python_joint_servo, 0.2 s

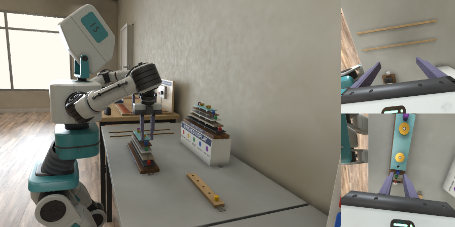R joints 127 45 -111 125 -66 81 -11, 343 -168 142, 0 0 -100, 100 -9 0, 34. L joints 114 50 -99 96 -74 98 -50, 470 269 179, 0 0 -100, 100 -9 0, 128. Torso joints 303. Base. Camera -3 -1174 477, 41 89 -20, 91 -41 4
right.servo_j([2.213, 0.791, -1.941, 2.190, -1.150, 1.412, -0.195])
right.gripper.move(0.034)
left.servo_j([1.988, 0.875, -1.728, 1.670, -1.293, 1.705, -0.869])
left.gripper.move(0.128)
torso.move(0.303)
base.move(0.000, 0.000, 0.000)

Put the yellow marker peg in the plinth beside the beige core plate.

right.servo_j([2.230, 0.884, -1.951, 2.165, -1.155, 1.473, -0.296])
right.gripper.move(0.039)
left.servo_j([1.987, 0.874, -1.729, 1.670, -1.293, 1.705, -0.868])
